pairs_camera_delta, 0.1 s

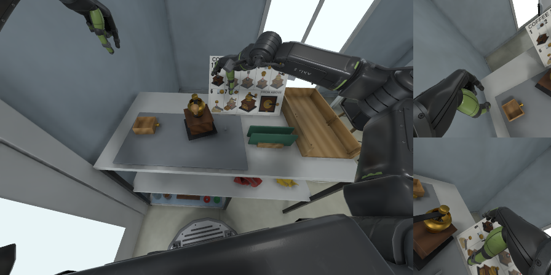R 64 -229 569, -11 40 91, -55 -78 28, 96, tips 15 -12 123, 21 106 124, 4 106 126, -13 107 122, -28 103 103. L -300 -295 445, 0 63 78, 0 78 -63, 19, tips 15 -23 124, 15 -71 125, 6 -44 74, -10 -40 66, -21 -39 60. Base. Camera 559, 0 -62 -78

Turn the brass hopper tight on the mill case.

R: position x=+24 y=+15 z=+26 rotation rx=+2.4 ry=-2.8 rz=-3.0 thumb thumb_x=+0 thumb_y=+0 thumb_z=+0 index index_x=+0 index_y=+0 index_z=+0 middle middle_x=+0 middle_y=+0 middle_z=+0 ring ring_x=+0 ring_y=+0 ring_z=+0 little little_x=+0 little_y=+1 little_z=-1 | L: position x=+0 y=+0 z=+0 rotation rx=+0.0 ry=+0.0 rz=+0.0 grip=-1 thumb thumb_x=+0 thumb_y=+0 thumb_z=+0 index index_x=+0 index_y=+0 index_z=+0 middle middle_x=+0 middle_y=+0 middle_z=+0 ring ring_x=+0 ring_y=+0 ring_z=-1 little little_x=+0 little_y=+0 little_z=+0 | base forward=+0 left=+0 turn_left=+0.0
